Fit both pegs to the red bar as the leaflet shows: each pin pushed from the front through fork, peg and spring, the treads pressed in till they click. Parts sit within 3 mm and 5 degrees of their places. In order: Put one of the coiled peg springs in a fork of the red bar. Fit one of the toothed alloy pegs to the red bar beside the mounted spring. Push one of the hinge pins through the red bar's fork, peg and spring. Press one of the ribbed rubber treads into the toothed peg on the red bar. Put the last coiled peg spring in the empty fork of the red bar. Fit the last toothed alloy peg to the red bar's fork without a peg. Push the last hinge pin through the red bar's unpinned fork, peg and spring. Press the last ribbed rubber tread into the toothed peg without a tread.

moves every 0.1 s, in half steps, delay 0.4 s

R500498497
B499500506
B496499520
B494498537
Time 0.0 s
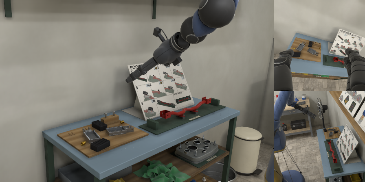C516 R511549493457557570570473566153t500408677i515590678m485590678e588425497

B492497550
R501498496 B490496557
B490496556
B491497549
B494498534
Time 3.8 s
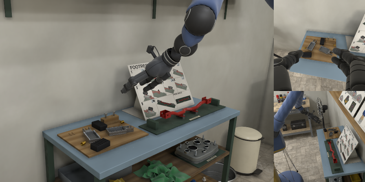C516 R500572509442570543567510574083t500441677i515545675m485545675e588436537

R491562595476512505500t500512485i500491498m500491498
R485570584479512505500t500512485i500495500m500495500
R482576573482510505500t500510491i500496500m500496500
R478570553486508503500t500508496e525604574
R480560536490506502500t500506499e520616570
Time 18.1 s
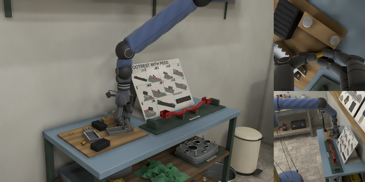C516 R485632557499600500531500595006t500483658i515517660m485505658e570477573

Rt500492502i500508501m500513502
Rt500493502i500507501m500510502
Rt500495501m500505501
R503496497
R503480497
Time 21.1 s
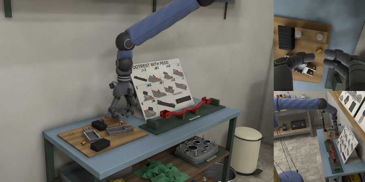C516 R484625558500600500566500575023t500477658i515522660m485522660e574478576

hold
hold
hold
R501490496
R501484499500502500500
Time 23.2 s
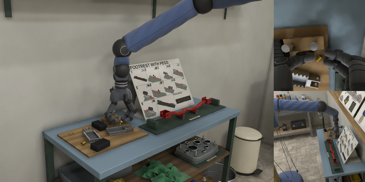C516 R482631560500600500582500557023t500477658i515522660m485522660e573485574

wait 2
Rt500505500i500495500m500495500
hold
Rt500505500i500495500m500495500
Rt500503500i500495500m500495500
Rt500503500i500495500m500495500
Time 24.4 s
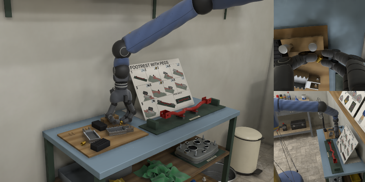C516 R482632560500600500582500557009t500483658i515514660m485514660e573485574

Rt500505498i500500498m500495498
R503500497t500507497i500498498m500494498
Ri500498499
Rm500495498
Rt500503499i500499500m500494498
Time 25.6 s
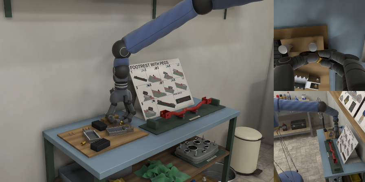C516 R482632560500600500582500557002t500486657i515506658m485513660e572486574

R508438497503496506500i500499500m500492497
R518424498509494514500
R527418500518492525500
R537424498526488534500
R541432497527488541500
R545438498529488545500
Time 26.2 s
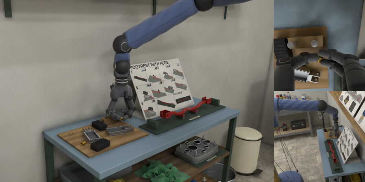C516 R483622560497600503581501559001t500486658i515506658m485513661e579477581

R554444498532486545500
R562448500530486541500e604492546
R577460502522488515500e574482532
R585472505512488484500e537468515
R572490504501490460500e492460500
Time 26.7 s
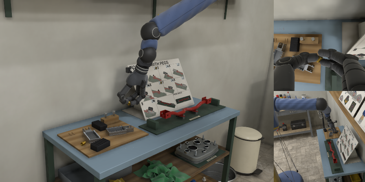C516 R493602561460588524571513569001t500486658i515505658m485513661e605467598

R560502506493494445500e453460484
R551510506492498438500
R548516506491498435500
R546520506490498437500
R545528504490500440500m500492495
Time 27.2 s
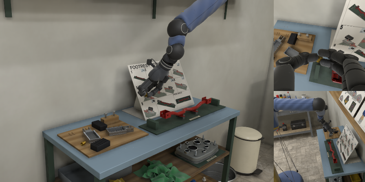C516 R512595562458586530563503578001t500486658i515505658m485513661e613460602

R544534502491500448500
R537536501492498458500
R527534500495498473500
R515528498498498487500
R510516498500500494500
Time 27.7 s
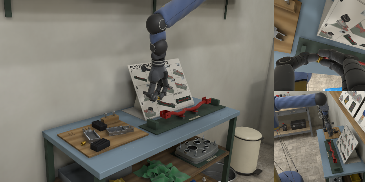C516 R527601564509597521554477581001t500486658i515505658m485513661e595457593

hold
R500498497
hold
hold
hold
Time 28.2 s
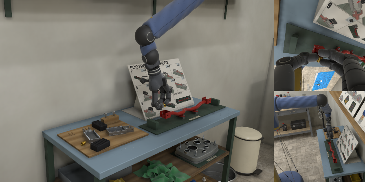C516 R533610565529594517548470583001t500486658i515505658m485512660e586463587

Ri500497500
Ri500506503
Ri500506503
Ri500506503
Ri500506503
Ri500506503
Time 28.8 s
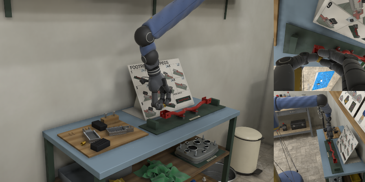C516 R533610565529594517548470583001t500486658i515505659m485512660e585463587

Ri500506503
Ri500506503
Ri500506502
Ri500506502
Ri500506502
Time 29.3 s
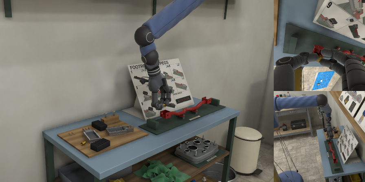C516 R533610565529594517548470583006t500485658i515515664m485512660e585463587

Ri500506502
R501498499501498499500
R503508497506494497500
R504516496508492494500
R503522494512490492500
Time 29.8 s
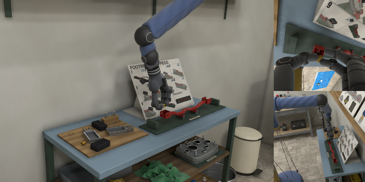C516 R533610565529594517548470583011t500485658i515524667m485512660e585463587

R503524494512490492500
R503522494507494495500
R503516497
R503506500
hold
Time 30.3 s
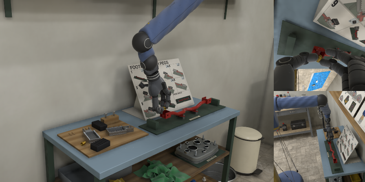C516 R534615565533591527539461583012t500485658i515526668m485512660e577467581

hold
hold
hold
Rt500503498i500505501m500494497
Rt500501499i500502500m500498499
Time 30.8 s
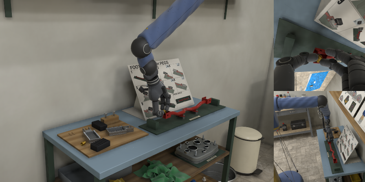C516 R534618565533590528539460583012t500485658i515526668m485512660e576469580

R501490499t500499500i500500501m500501500
R501484499t500498500i500499504m500502500
R501472496t500497500i500501507m500503500
R504462493t500496500i500501507m500504500
R518452486t500484501i500514506m500518500
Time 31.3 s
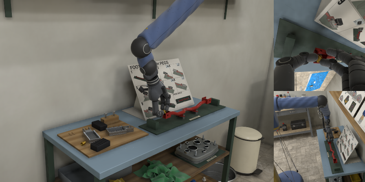C516 R534617565533590528539460583014t500484658i515528668m485513660e577469580

R536450479i500515504
R539462478t500489501
R532480480t500496500i500504498
R518492486t500499499i500499494
Ri500498492
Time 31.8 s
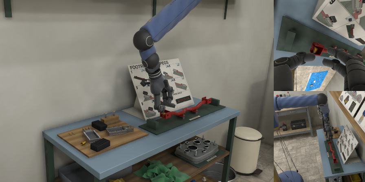C516 R538607563532590528539460583041t500471659i515539678m485527660e581462584

Ri500496491
Ri500495491
Ri500495490
Ri500495493
Ri500496496
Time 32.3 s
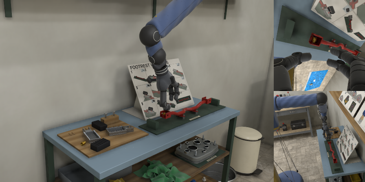C516 R542605560533590528539460583047t500467659i515540670m485532660e582460585

hold
Rt500495506i500503505m500505505
Rt500484514i500520515m500521515
Rt500462519i500541519m500541519
Rt500453512i500544512m500544512
Rt500466504i500535502m500535502
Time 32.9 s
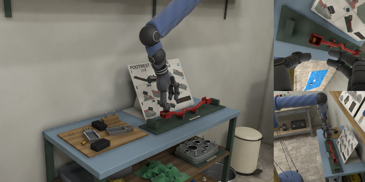C516 R542605561533590528539460583044t500467659i515533660m485532661e582460585

Rt500479498
Rt500490498i500508499
hold
Ri500501500m500501500
Re479464484
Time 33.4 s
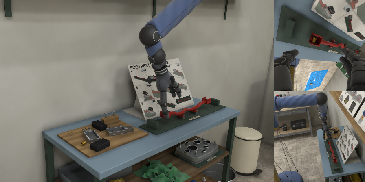C516 R542605561533590528539460583143t500418679i515582679m485583680e582460585

R506496508500504506500
R514494523499512510500
R520490537497520519500
R522488544491528527500e591452551
R523490546489530530500
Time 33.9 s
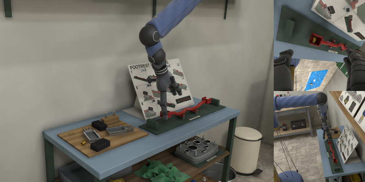C516 R542605561533590528539460583153t500408676i515590678m485590678e584460586

R520488540488528527500
R517492535490522520500e608518545
R514494526495514512500e581534530
R506496514497508506500e549526518
R503498503e519512506
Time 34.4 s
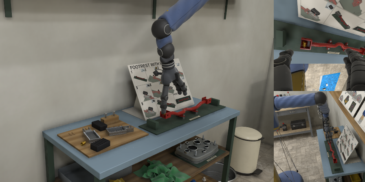C516 R547603572518597516564476573153t500408676i515590678m485590678e610453600

Re504506501
hold
R503498497
R503514497
R503534494
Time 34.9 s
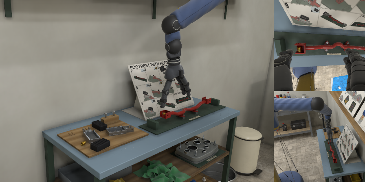C516 R549603577511599510572485568153t500408676i515590678m485590678e621458604

R504540496
R504534498503500500500
R504518498
hold
hold
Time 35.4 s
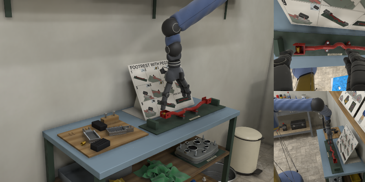C516 R550608577512599510572484568153t500408676i515590678m485590678e620462604

hold
hold
hold
R501498499
Rt500501501
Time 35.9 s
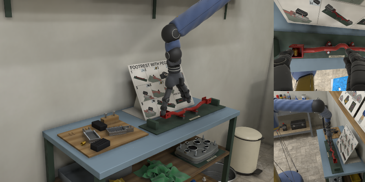C516 R550612577512599511572484567153t500407676i515590678m485590678e619463604

R503498497
R503498497
R501498499
R500498500t500503500
hold
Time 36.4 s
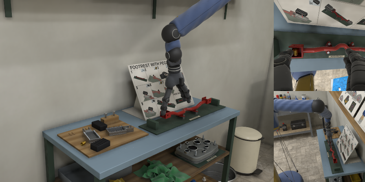C516 R550612577511599511572484567153t500407676i515590678m485590678e619463604

R499498501
Rt500502501
R497498500
R497498500
hold
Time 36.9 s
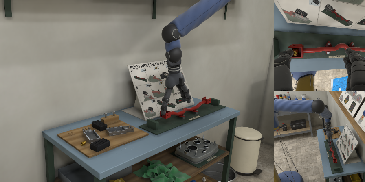C516 R550612577511599511572484568153t500408676i515590678m485590678e620463604

hold
R500494497500500500500
R500478494t500503502
R498460490
R500454492t500499500
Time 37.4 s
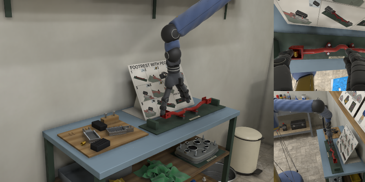C516 R549612578511599511572484568153t500408676i515590678m485590678e619463604

R501460496t500498499
R501474499
hold
hold
hold
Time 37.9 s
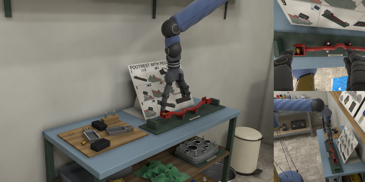C516 R549604577511599511572484568153t500409678i515590678m485590678e622459604

R500518494
R501536493
R504540496
R503532500
R504518498
